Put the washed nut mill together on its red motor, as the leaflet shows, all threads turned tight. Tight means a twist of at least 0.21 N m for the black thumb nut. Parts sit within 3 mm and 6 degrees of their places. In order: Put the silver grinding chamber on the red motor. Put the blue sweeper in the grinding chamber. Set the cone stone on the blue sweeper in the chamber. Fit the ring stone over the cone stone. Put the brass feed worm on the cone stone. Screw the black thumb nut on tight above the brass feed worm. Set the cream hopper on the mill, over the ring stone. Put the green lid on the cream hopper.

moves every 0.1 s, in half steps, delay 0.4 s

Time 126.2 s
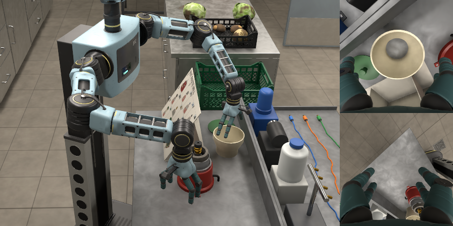C533 R512738509500600500420500559090t518447631i519553631m481553631r481447631e437675524 L574784662500600500449500414112t519588617i519413618m481412617r481588617e537692720

hold
hold
L497498499
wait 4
L497516499
L496532497
L496548497e501522477
L497556499e501524472
L498552501
L496542502
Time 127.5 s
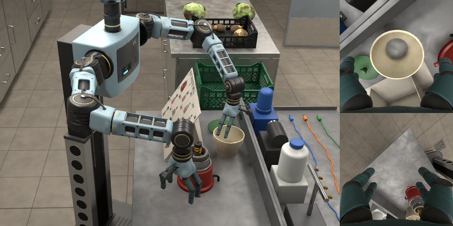C533 R512738509500600500420500559090t518447631i519553631m481553631r481447631e437675524 L574784662500600500448500414112t519588617i519413618m481412617r481588617e537692719

L497528504
hold
hold
hold
hold
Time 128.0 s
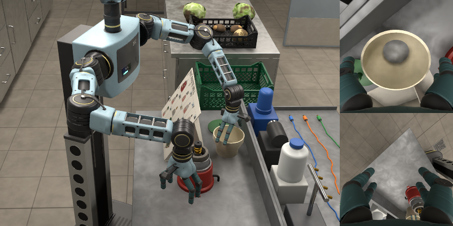C533 R512738509500600500420500559090t518447631i519553631m481553631r481447631e437675524 L573794661500600500448500414112t519588617i519413618m481412617r481588617e537696715

Lt500494503i500506503m500505503r500494503
hold
Lt500494503m500505503r500494503
Lt500494504i500506504m500505503r500495504
Lt500494504i500506504m500505503r500494504
hold
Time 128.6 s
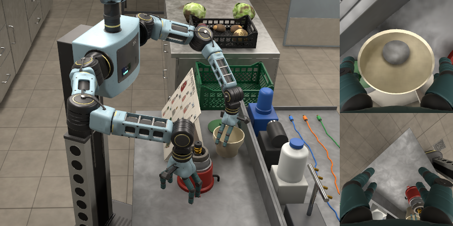C533 R512738509500600500420500559090t518447631i519553631m481553631r481447631e437675524 L573795661500600500448500414112t519587618i519414619m481412618r481588618e537697714

Lt500501499i500499499m500504502r500493504
Lt500499501i500501501m500500499r500498502
Lt500486506i500521509m500518508r500479509
Lt500471510i500544512m500539512r500457511
L498496501t500461509i500561509m500557510r500440508
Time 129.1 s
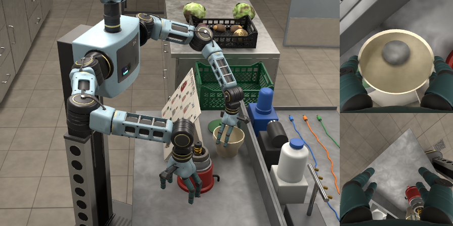C533 R512738509500600500420500559090t518447631i519553631m481553631r481447631e437675524 L573795661500600500448500414112t519579623i519420622m481420622r481579624e537697714

L498476501i500560508r500441507
L495448496t499464508m500556509
L489412476i500561508
L478384455499498498500i500560508
L469374435
L463370420500498500500
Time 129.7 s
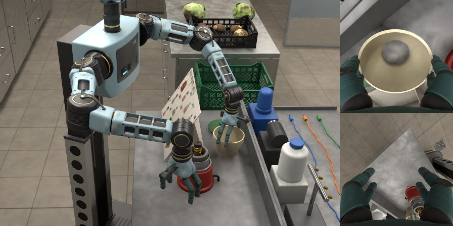C533 R512738509500600500420500559090t518447631i519553631m481553631r481447631e437675524 L573795661500600500448500414112t520574625i519422624m481422623r481575626e537697715

L461374412
L459376408
L456376410
L450378409500498500500
L444382410m500557509r500444506e504446436
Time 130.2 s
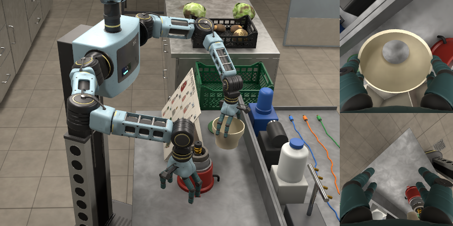C533 R512738509500600500420500559090t518447631i519553631m481553631r481447631e437675524 L570775653501600500449500414112t520573625i519422624m481422623r481574626e539688716

L435388410
L421404409
L407424405499498503500
L396456404
L390480407
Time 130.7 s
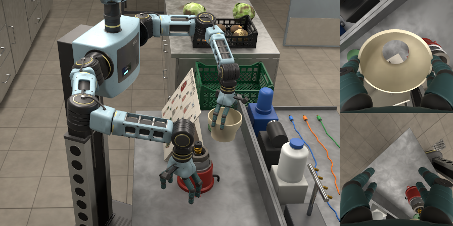C533 R512738509500600500420500559090t518447631i519553631m481553631r481447631e437675524 L561752635501600500450500413112t520573625i519422624m481422623r481574626e540678707

L400498420i501561508r501445507
L416506437
L445506462
L470504482
hold
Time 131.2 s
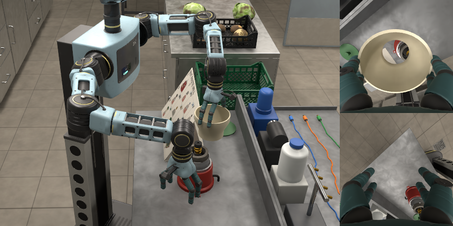C533 R512738509500600500420500559090t518447631i519553631m481553631r481447631e437675524 L544739616500600500451500413112t520573625i519422624m481422623r481574626e539672692

Lm501558509r501446507
hold
Li501562507m501558508r501446506
hold
hold
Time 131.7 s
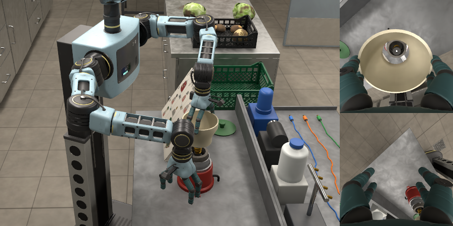C533 R512738509500600500420500559090t518447631i519553631m481553631r481447631e437675524 L534740608500600500451500413112t520573625i519422624m481422623r481574626e537673684

Lt498465508i501562507m501558508r501447507
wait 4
Li501563507m501558508r501447507
Li501563507m501558508r501447507
Li501563507m501558508r501447507
Li501563507m501558508r501448507
Li501563507m501558508r501448507
Li501563507m501558508r501448507
Li501563507m501558508r501448507
L497500504i501563507m501558508r501448507
L496512502i501563507m501559508r501448507
L496530502i501563507m501559508r501448507
L496556502i501564507m501559508r502448507
L496574502499500498500i501564507m501559508r502449507
L496580502i501564507m501559508r502449507
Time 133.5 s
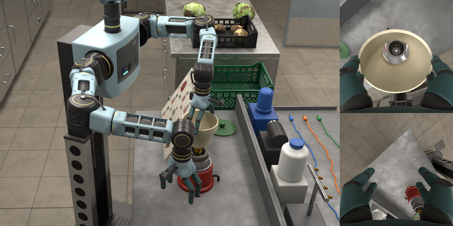C533 R512738509500600500420500559090t518447631i519553631m481553631r481447631e437675524 L533740608500600500451500413112t519574625i519422624m481422623r481574626e538673684

L499572503i501564507m502559508r502449507
L499556503i502564506m502559508r502449507
L499542503i502564506m502559508r502449507
L497524504i502564506m502559508r502449507
Li502564506m502559508r502449507
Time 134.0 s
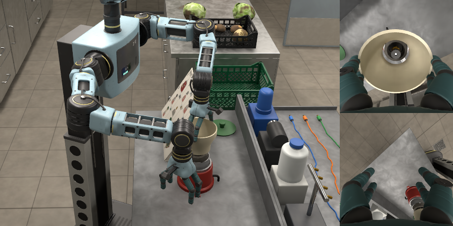C533 R512738509500600500420500559090t518447631i519553631m481553631r481447631e437675524 L533750607500600500451500413112t519574625i519423624m481422623r481575626e537678682

Li502564506m502559508r502449507
Lt498465508i502564506m502559508r502449507
L499500503i502564506m502559508r502449507
Li502564506m502559508r502449507
Li502564506m502559508r502449507
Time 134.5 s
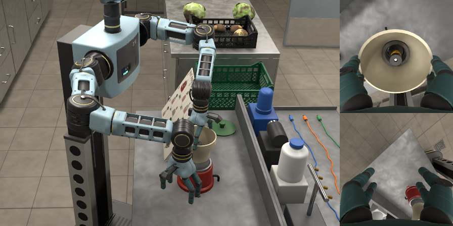C533 R512738509500600500420500559090t518447631i519553631m481553631r481447631e437675524 L533759607500600500451500413112t519574625i519423624m481422623r481575625e537682681

Li502564506m502559508r502449507
Li502564506m502559508r502450507
Li502565506m502559508r502450507
Li502565506m502559508r502450507
Li502565506m502559508r502450508
Li502565506m502559508r502450508
Li502565506m502559508r502450508
L497500504500500500500t498474508i501549510m501544511r501462509
Lt499492504i500516507m500514506r500488505
Lt500501499i500499499m500499499r500501499
L499500503t500503498i500497498m500496498r500503498
L499496503t500505498i500495497m500494497r500505497
L500476504500498500500t500511494i500490494m500490494r500511493
L502454512t500511494i500490494m500492495r500511493
L515442535500496500500i500494496m500495497r500508495
L527442563500494500500
L544456597500492500500e517468593
